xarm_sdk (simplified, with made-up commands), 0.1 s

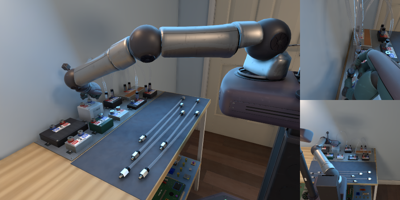R 786 65 98, 57 -14 -81, -16 -99 6, 5, tips 19 33 107, 18 61 109, 7 45 63, -10 43 56, -22 42 51. Base. Camera 85 650 451, 46 -79 -40, -87 -49 -3
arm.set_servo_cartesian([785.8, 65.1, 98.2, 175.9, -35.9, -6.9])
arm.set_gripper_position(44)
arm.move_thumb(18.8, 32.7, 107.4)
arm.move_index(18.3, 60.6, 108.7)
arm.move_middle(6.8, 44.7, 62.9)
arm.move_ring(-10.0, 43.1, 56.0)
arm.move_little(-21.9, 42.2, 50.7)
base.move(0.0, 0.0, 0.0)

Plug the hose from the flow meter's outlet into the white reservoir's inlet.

arm.set_servo_cartesian([785.4, 65.0, 96.9, 175.9, -35.9, -6.9])
arm.set_gripper_position(0)
arm.move_thumb(19.5, 57.7, 89.4)
arm.move_index(24.0, 35.0, 88.5)
arm.move_middle(6.8, 44.8, 62.8)
arm.move_ring(-10.1, 43.3, 56.0)
arm.move_little(-21.6, 42.2, 50.6)
base.move(-0.1, 0.0, 0.0)
